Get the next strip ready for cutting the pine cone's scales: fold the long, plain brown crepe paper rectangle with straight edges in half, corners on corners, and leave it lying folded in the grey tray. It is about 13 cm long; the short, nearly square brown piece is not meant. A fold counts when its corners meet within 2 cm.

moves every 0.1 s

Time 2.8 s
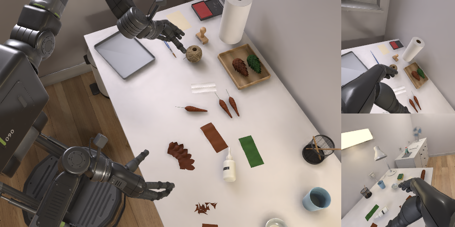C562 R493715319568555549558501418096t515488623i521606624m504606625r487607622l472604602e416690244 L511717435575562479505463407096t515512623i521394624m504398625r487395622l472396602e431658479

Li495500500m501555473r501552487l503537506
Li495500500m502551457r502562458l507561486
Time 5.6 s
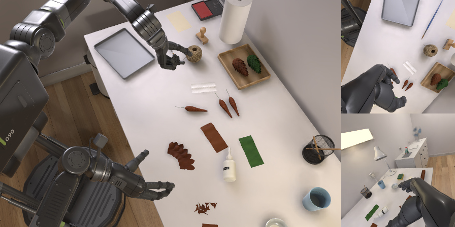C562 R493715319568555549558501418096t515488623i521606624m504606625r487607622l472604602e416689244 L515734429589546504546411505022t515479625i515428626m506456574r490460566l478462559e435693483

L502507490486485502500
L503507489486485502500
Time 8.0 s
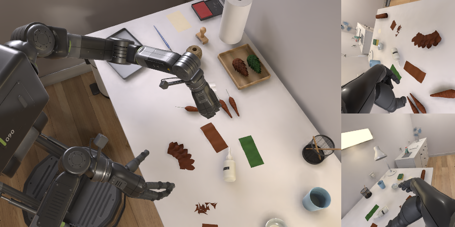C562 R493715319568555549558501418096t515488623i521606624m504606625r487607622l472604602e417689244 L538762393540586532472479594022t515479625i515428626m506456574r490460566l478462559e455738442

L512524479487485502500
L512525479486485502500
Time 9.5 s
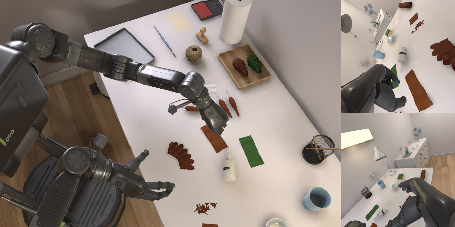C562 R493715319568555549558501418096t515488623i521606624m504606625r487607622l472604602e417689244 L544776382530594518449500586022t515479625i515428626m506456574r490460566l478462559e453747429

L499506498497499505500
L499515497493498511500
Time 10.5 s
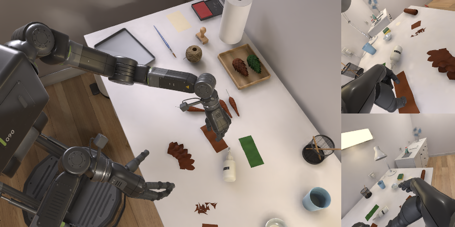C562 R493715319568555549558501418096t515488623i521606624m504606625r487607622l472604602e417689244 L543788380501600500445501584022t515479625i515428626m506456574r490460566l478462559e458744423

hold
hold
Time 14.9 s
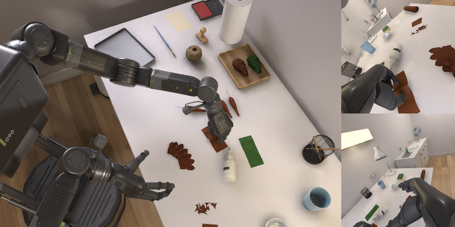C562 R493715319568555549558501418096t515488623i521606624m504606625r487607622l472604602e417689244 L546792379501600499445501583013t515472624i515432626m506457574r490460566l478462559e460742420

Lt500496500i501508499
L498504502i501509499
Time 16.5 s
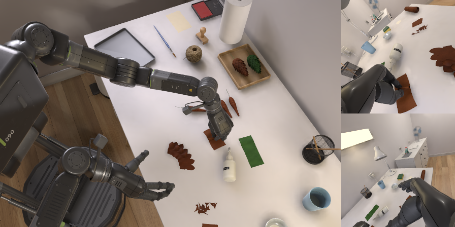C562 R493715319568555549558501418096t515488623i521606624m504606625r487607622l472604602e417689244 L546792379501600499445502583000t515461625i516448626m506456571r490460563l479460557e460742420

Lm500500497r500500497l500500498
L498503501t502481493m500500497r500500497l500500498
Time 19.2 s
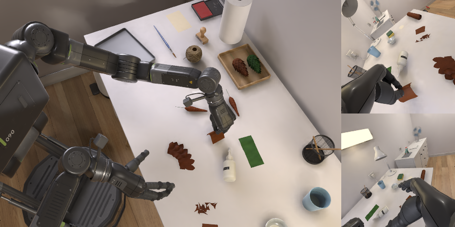C562 R493715319568555549558501418096t515488623i521606624m504606625r487607622l472604602e417689244 L546778379501600499445501583000t515462625i516448626m506455563r490457556l478458551e461740423

hold
hold
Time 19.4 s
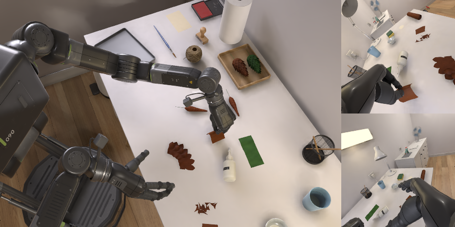C562 R493715319568555549558501418096t515488623i521606624m504606625r487607622l472604602e417689244 L546778379501600499445501583000t515462625i516448626m506455563r490457556l478458551e461740423

hold
hold
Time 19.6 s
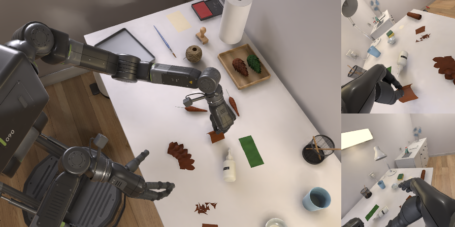C562 R493715319568555549558501418096t515488623i521606624m504606625r487607622l472604602e417689244 L546778379501600499445501583000t515462625i516448626m506455563r490457556l478458551e461740423

hold
hold
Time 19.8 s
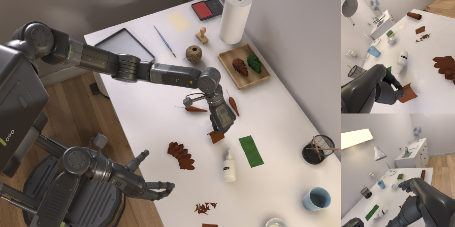C562 R493715319568555549558501418096t515488623i521606624m504606625r487607622l472604602e417689244 L546778379501600499445501583000t515462625i516448626m506455563r490457556l478458551e461740423

hold
hold
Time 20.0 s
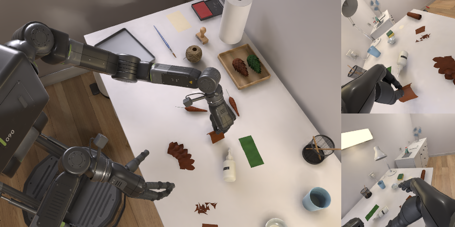C562 R493715319568555549558501418096t515488623i521606624m504606625r487607622l472604602e417689244 L546778379501600499445501583000t515462625i516448626m506455563r490457556l478458551e461740423

hold
hold
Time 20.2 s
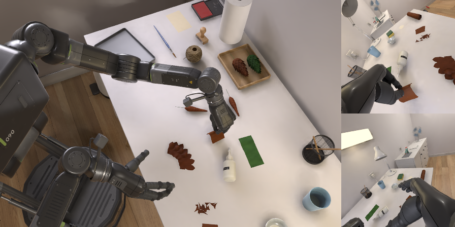C562 R493715319568555549558501418096t515488623i521606624m504606625r487607622l472604602e417689244 L546778379501600499445501583000t515462625i516448626m506455563r490457556l478458551e461740423

hold
hold
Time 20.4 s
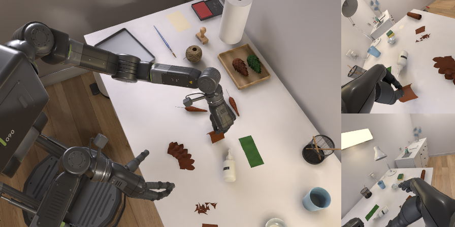C562 R493715319568555549558501418096t515488623i521606624m504606625r487607622l472604602e417689244 L546778379501600499445501583000t515462625i516448626m506455563r490457556l478458551e461740423

hold
hold
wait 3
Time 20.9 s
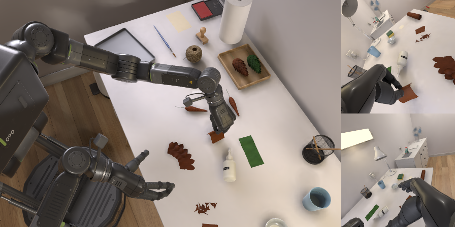C562 R493715319568555549558501418096t515488623i521606624m504606625r487607622l472604602e417689244 L546778379501600499445501583000t515462625i516448626m506455563r490457556l478458551e461740423

hold
hold
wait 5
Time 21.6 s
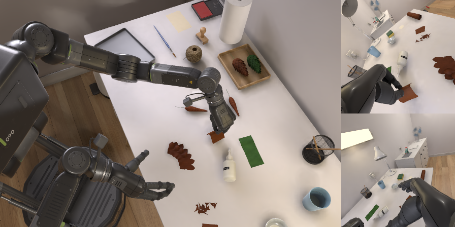C562 R493715319568555549558501418096t515488623i521606624m504606625r487607622l472604602e417689244 L546778379501600499445501583000t515462625i516448626m506455563r490457556l478458551e461740423

hold
hold
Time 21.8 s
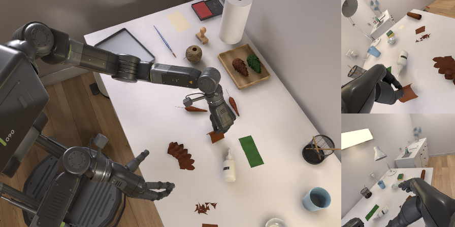C562 R493715319568555549558501418096t515488623i521606624m504606625r487607622l472604602e417689244 L546778379501600499445501583000t515462625i516448626m506455563r490457556l478458551e461740423

hold
hold
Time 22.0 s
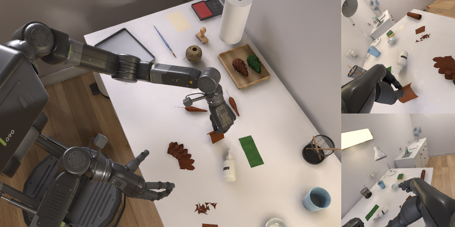C562 R493715319568555549558501418096t515488623i521606624m504606625r487607622l472604602e417689244 L546778379501600499445501583000t515462625i516448626m506455563r490457556l478458551e461740423

hold
hold
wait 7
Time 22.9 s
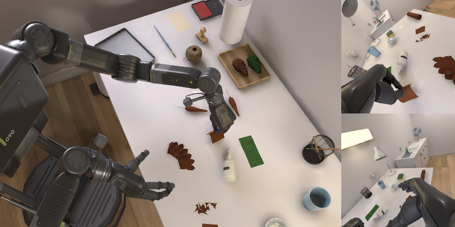C562 R493715319568555549558501418096t515488623i521606624m504606625r487607622l472604602e417689244 L546778379501600499445501583000t515462625i516448626m506455563r490457556l478458551e461740423

hold
hold
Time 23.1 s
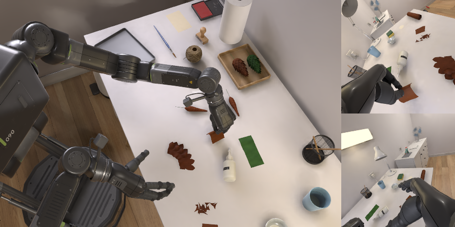C562 R493715319568555549558501418096t515488623i521606624m504606625r487607622l472604602e417689244 L546778379501600499445501583000t515462625i516448626m506455563r490457556l478458551e461740423

hold
hold
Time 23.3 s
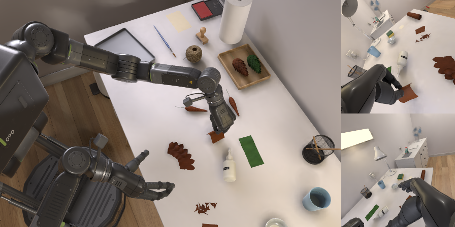C562 R493715319568555549558501418096t515488623i521606624m504606625r487607622l472604602e417689244 L546778379501600499445501583000t515462625i516448626m506455563r490457556l478458551e461740423

hold
hold
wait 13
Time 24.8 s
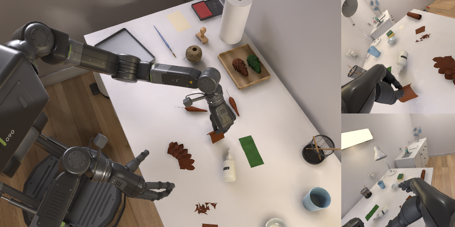C562 R493715319568555549558501418096t515488623i521606624m504606625r487607622l472604602e417689244 L546778379501600499445501583000t515462625i516448626m506455563r490457556l478458551e461740423

hold
hold
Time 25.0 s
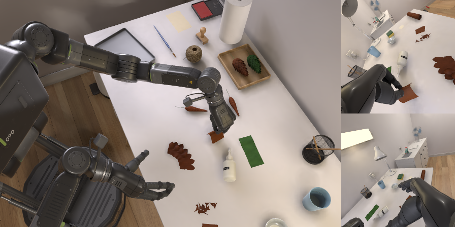C562 R493715319568555549558501418096t515488623i521606624m504606625r487607622l472604602e417689244 L546778379501600499445501583000t515462625i516448626m506455563r490457556l478458551e461740423

hold
hold
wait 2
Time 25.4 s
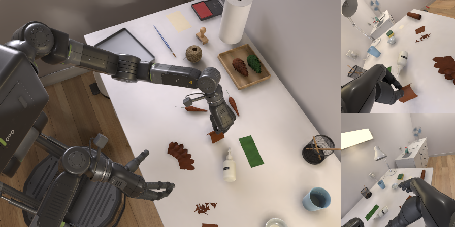C562 R493715319568555549558501418096t515488623i521606624m504606625r487607622l472604602e417689244 L546778379501600499445501583000t515462625i516448626m506455563r490457556l478458551e461740423

hold
hold
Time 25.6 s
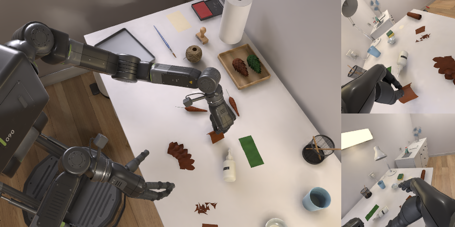C562 R493715319568555549558501418096t515488623i521606624m504606625r487607622l472604602e417689244 L546778379501600499445501583000t515462625i516448626m506455563r490457556l478458551e461740423

hold
hold
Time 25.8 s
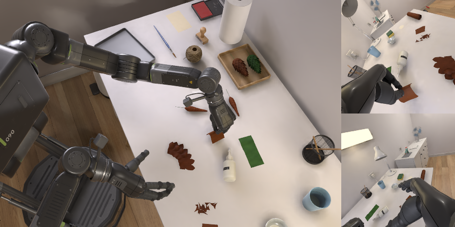C562 R493715319568555549558501418096t515488623i521606624m504606625r487607622l472604602e417689244 L546778379501600499445501583000t515462625i516448626m506455563r490457556l478458551e461740423

hold
hold
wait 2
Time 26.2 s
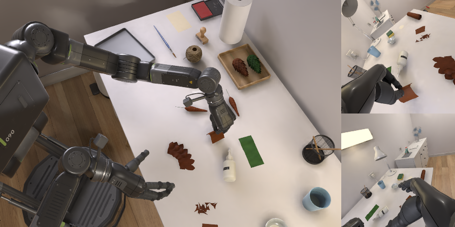C562 R493715319568555549558501418096t515488623i521606624m504606625r487607622l472604602e417689244 L546778379501600499445501583000t515462625i516448626m506455563r490457556l478458551e461740423

hold
hold
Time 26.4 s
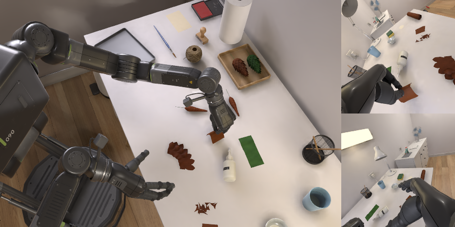C562 R493715319568555549558501418096t515488623i521606624m504606625r487607622l472604602e417689244 L546778379501600499445501583000t515462625i516448626m506455563r490457556l478458551e461740423

hold
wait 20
L495488505497501499500
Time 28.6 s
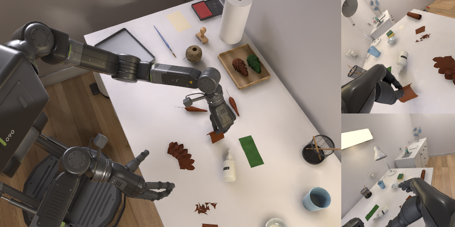C562 R493715319568555549558501418096t515488623i521606624m504606625r487607622l472604602e417689244 L546778379501600499445501583000t515462625i516448626m506455563r490457556l478458551e461740423

L489477512494501498500
L479471523491501497500
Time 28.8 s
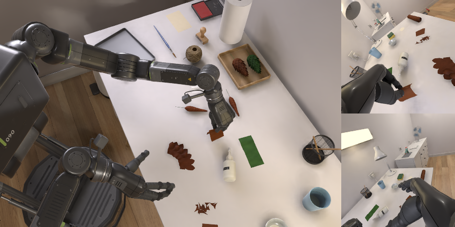C562 R493715319568555549558501418096t515488623i521606624m504606625r487607622l472604602e417689244 L545774381502600496445505584000t515462625i516448626m506455563r490457556l478458551e460741426

L469474531490501496500
L463480538491500495500e463518538
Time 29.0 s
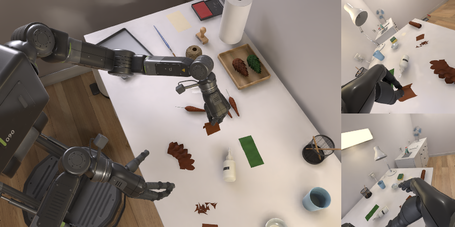C562 R493715319568555549558501418096t515488623i521606624m504606625r487607622l472604602e417689244 L539769386505599489446512583000t515462625i516448626m506455563r490457556l478458551e454744433

L462485540492499495500
L461490540493499495500
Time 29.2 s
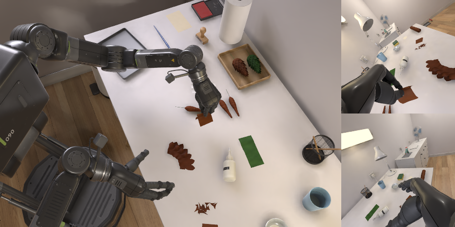C562 R493714319568555549558501418096t515488623i521606624m504606625r487607622l472604602e416689244 L534767392508599485446517583000t515462625i517448626m506455563r490457556l478458551e446747440

L461493541493499495500
L460497541493499496500
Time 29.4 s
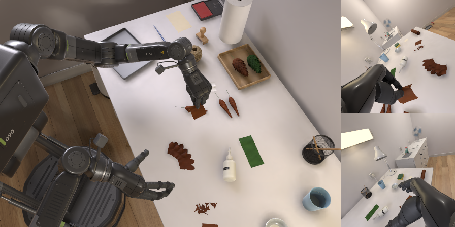C562 R493715319568555549558501418096t515488623i521606624m504606625r487607622l472604602e416689244 L527765400512597480446523581000t515462625i517448626m506455563r490457556l478458551e437749447

L461499541494498496500e452510522
L461500541494498496500e451510516
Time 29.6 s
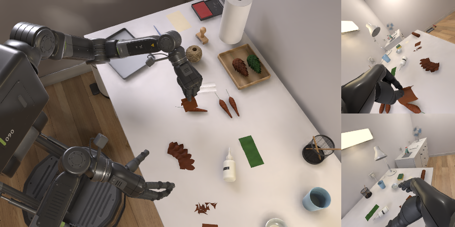C562 R493715319568555549558501418096t515488623i521606624m504606625r487607622l472604602e416689244 L517765409516596475446529579000t515462625i517448626m506455563r490457556l478458551e428751452

L461501541494498495500e451509512
L461503541495498496500e452507509
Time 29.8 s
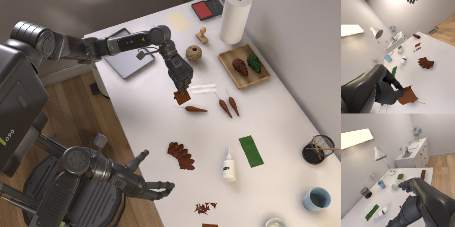C562 R493715319568555549558501418096t515488623i521606624m504606625r487607622l472604602e416689244 L512764415519594473446533578000t515462625i517448626m506455563r490457556l478458551e418753454

L461505542495498496500
L462507542495498496500
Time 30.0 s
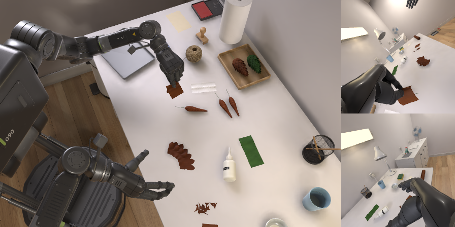C562 R493715319568555549558501418096t515488623i521606624m504606625r487607622l472604602e416690244 L503765425523592469446538575000t515462625i517448626m506455563r490457556l478458551e409754455

L461509542495498496500
L462510541495498496500
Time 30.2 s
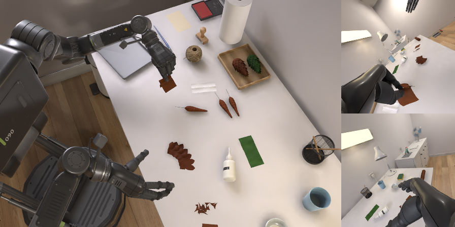C562 R493714319568555549558501418096t515488623i521606624m504606625r487607622l472604602e416690244 L495767433526590466447543573000t515462625i517449626m506455563r490457556l478458551e400755455

L462512540495498497500e465502494
L462516539495498497500e469502492
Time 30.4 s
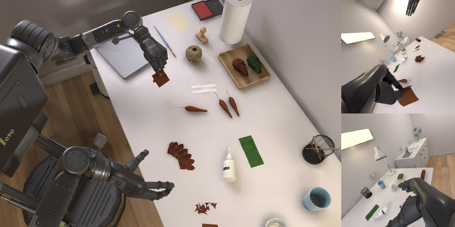C562 R492714319568555549558501418096t515488623i521606624m504606625r487607622l472604602e416689244 L490768439529589464447546571000t515462625i517449626m506455563r490457556l478458551e394755455

L464518537495498497500
L471519529495498498500
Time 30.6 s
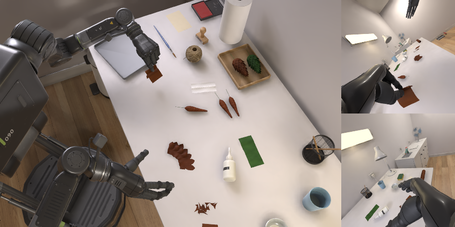C562 R492714319568555549558501418096t515488623i521606624m504606625r487607622l472604602e416689244 L481772448532587461447550568000t515462625i517449626m506455563r490457556l478458551e388755453

L480517521
L490511511498499500500
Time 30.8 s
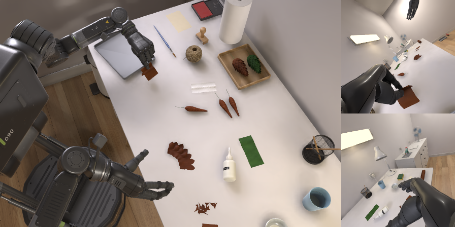C562 R492714319568555549558501418096t515488623i521606624m504606625r487607622l472604602e416689244 L477774452533585459447552567000t515462625i517449626m506455563r490457556l478458551e385755452

hold
L500500499
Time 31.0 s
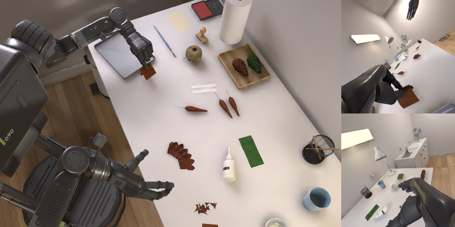C562 R492714319568555549558501418096t515488623i521606624m504606625r487607622l472604602e416689244 L476777454534585459447553566000t515462625i517449626m506455563r490457556l478458551e385755452

hold
hold
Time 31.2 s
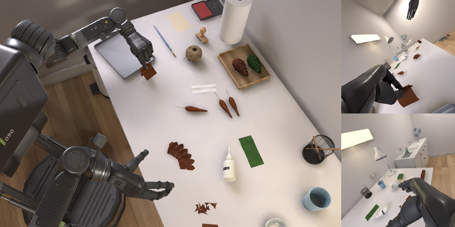C562 R492714319568555549558501418096t515488623i521606624m504606625r487607622l472604602e416689244 L476777454533585459447553566000t515462625i517449626m506455563r490457556l478458551e385755452

hold
hold
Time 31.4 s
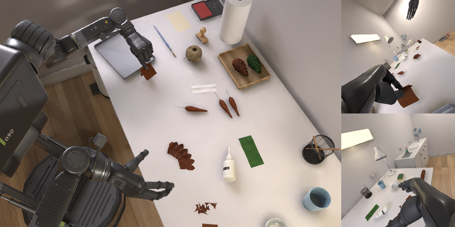C562 R492714319568555549558501418096t515488623i521606624m504606625r487607622l472604602e416689244 L476777454533585459447553566000t515462625i517449626m506455563r490457556l478458551e385755452

L501499499
hold
hold
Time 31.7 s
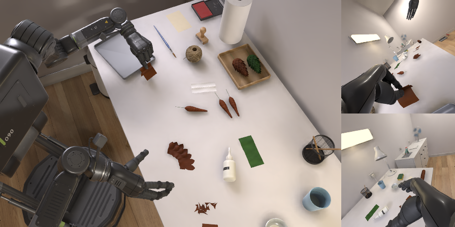C562 R492714319568555549558501418096t515488623i521606624m504606625r487607622l472604602e416689244 L476777454533585459446553566000t515462625i517449626m506455563r490457556l478458551e385755452

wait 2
L496506502
L492513506
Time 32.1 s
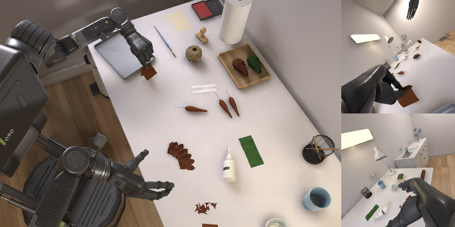C562 R492714319568555549558501418096t515488623i521606624m504606625r487607622l472604602e416689244 L476777454533585459447553566000t515462625i517449626m506455563r490457556l478458551e385755452

L489515510
L489510513
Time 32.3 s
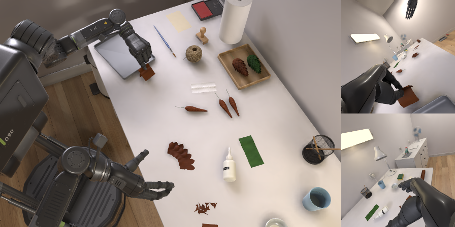C562 R492714319568555549558501418096t515488623i521606624m504606625r487607622l472604602e416689244 L474780455533585459446553566000t515462625i517449626m506455563r490457556l478458551e384755452

L487505516
L486503517
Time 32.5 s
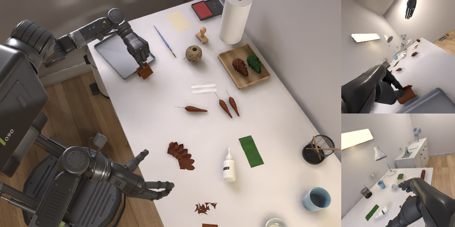C562 R492714319568555549558501418096t515488623i521606624m504606625r487607622l472604602e416689244 L472782458533585459446553566000t515462625i517449626m506455563r490457556l478458551e383754453

L486501516e497497504
L487500515
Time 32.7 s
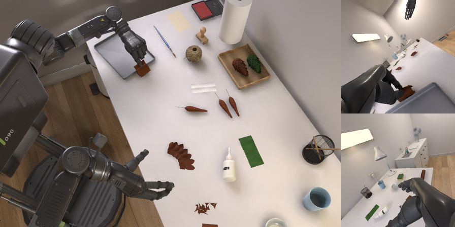C562 R492714319568555549558501418096t515488623i521606624m504606625r487607622l472604602e416689244 L468783462533585459447553566000t515462625i517449626m506455563r490457556l478458551e382754454

L489503513
L490507513
